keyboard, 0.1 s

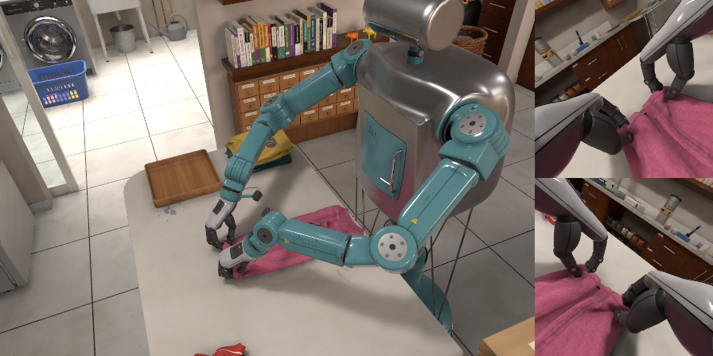R -182 884 842, 14 98 -16, -85 4 -53, 1, tips 17 42 121, 21 58 124, 4 58 123. L -143 884 739, 1 98 21, 99 -4 15, 1, tips 16 -43 122, 21 -58 124, 4 -59 124. Base. Camera 899, -4 61 79, 100 7 0

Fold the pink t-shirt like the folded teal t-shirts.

R> d1 x1 thumb 0 1 0 middle 1 -1 0 L> x1
